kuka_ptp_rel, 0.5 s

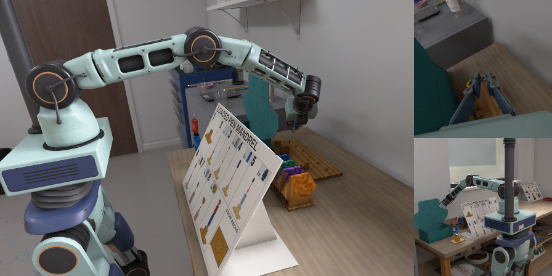R joints 3 77 4 46 53 55 75, 771 178 97, 25 69 -68, 95 -32 1, 14. Torso joints 442. Base. Camera 237 -737 501, 18 90 -39, 97 -23 -9

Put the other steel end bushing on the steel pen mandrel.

PTP_REL {A1 5.13, A2 -18.35, A3 -0.59, A4 22.96, A5 5.80, A6 -6.71, A7 -4.41}
GRIP(0.0)
